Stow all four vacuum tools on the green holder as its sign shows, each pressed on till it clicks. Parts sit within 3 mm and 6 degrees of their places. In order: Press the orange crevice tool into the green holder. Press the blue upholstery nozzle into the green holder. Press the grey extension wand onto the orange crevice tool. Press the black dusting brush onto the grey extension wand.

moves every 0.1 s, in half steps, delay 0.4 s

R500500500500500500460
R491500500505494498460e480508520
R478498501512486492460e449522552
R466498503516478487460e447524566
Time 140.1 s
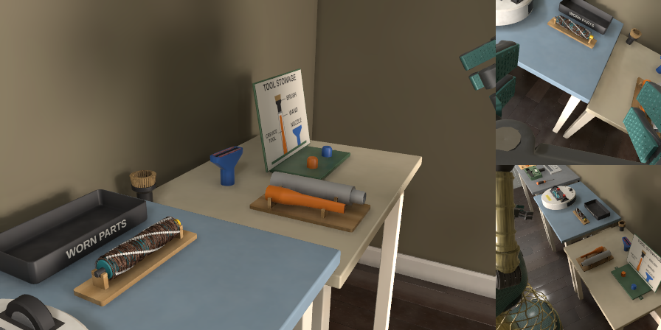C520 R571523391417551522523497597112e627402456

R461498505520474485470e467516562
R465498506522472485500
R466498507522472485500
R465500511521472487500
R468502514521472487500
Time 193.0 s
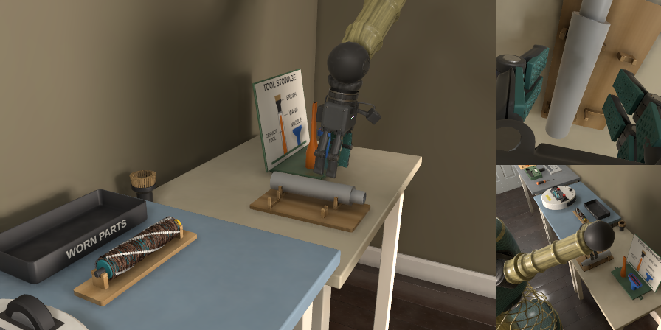C520 R549590502491600505451500413070e623460566

R495514502504498506500
R489530506507498514500
R485540509510500517500
R484542511510500517500
R485540509510500517500
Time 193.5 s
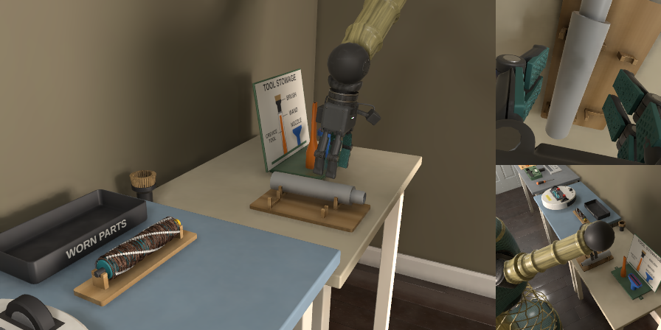C520 R549589502491599505450500413070e623459566

R486538507509500519500
R487534505508498517500
R491528505507498514500
R494518504505500509500
R497508503
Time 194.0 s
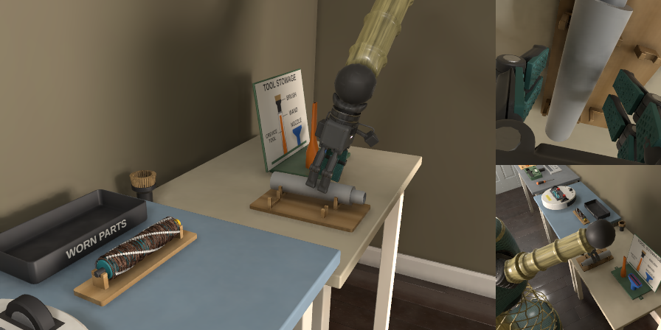C520 R545599504477596513451500413070e617463564

hold
hold
R500500500500500500460
R500500500500500500460
R501500498500500500460
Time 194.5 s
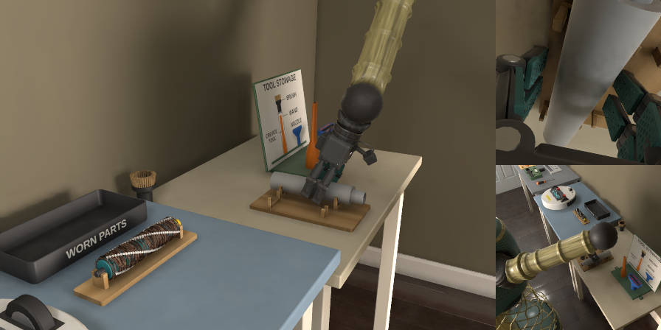C520 R543606505467593518452500412070e613468564

R501500498500500500460
R500500500500500500490
R500500500500500500490
R500500500500500500490
hold
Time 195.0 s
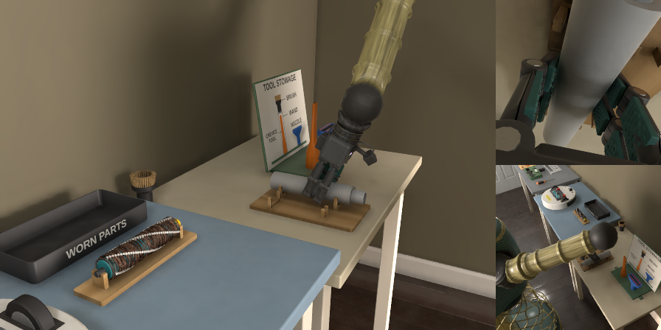C520 R543606505467593518452500412044e613468565

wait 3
R500470500
R500438500500502500500
R498420506496508505500e550454506
R494420513493516510500e561470520
R492434523492524514500
R491450526488528517500
R490458528488528519500
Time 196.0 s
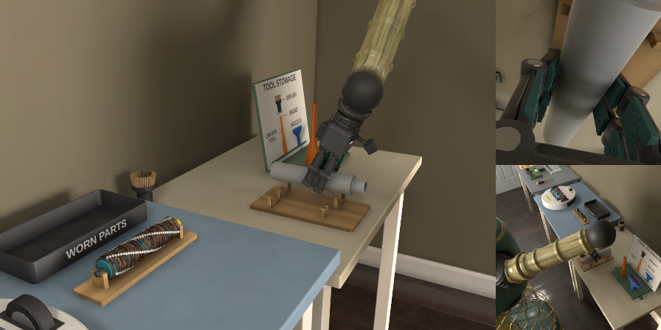C520 R543597506466593518451499413044e616463564

R492458529488530519500
R493456527488530519500
R491456526488530519500e548518530
R491458526488530519500
R491460526488530519500
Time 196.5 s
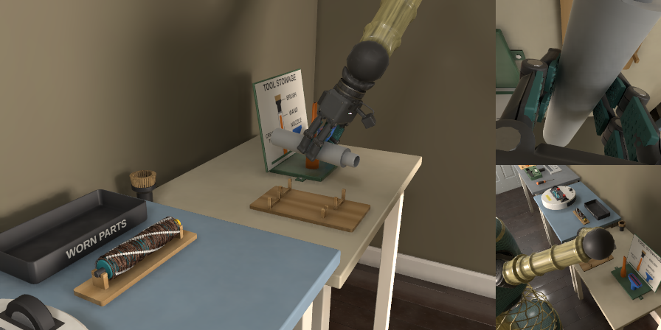C520 R541581513457589518433482428044e632460571

R491460525488528519500
R492462523488528519500
R492464523485528520500
R493466521485528520500
R494468519484528517500
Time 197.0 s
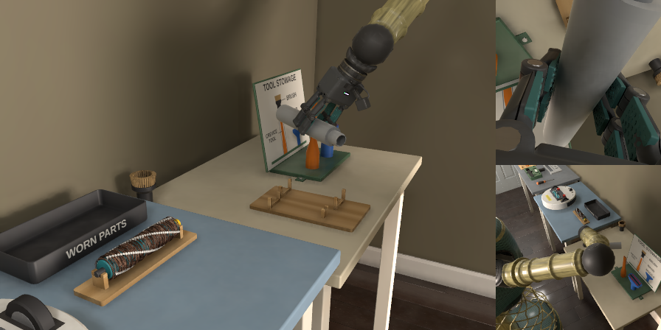C520 R538570520447583521421461453044e645464578

R492468518484528517500e522524514
R493468517485528520500
R495470517485528520500
R495470515483528519500
R495472515484528517500
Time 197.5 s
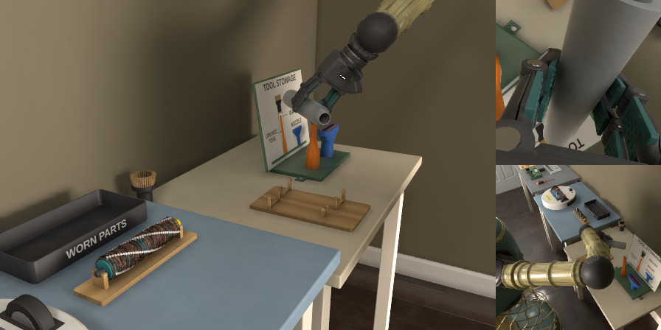C520 R536560526440576525420442482044e655468583

R494472515484528517500
R494474515483528519500
R494474513482526521500
R497476512483526519500
R497476512483526519500
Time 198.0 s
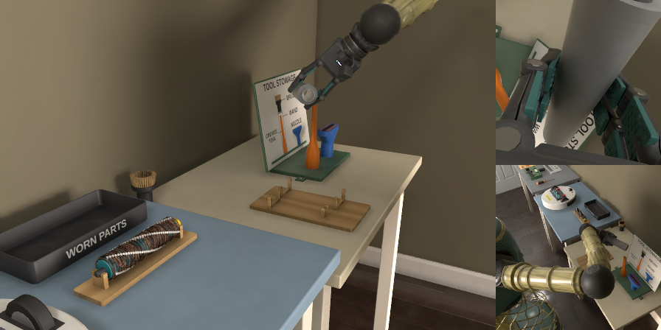C520 R535552531434569531431429513044e660474586

R497478512482526521500
R498478510482526521500
R500480511482526521500e501520507
R500482511484524521500
R500480511484524521500
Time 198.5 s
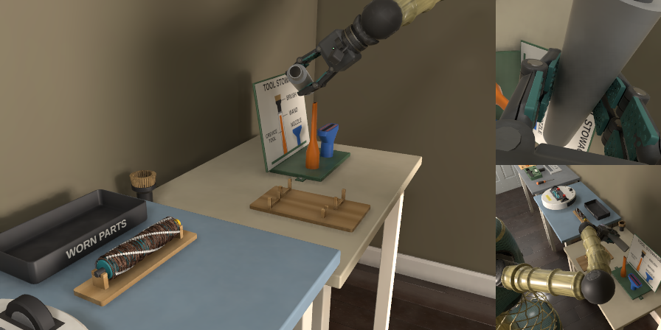C520 R534546535431562537452422541044e662477588

R500480511482526521500
R499482508482526521500
R499484508484524521500
R500482509484524521500
R502482510484524521500
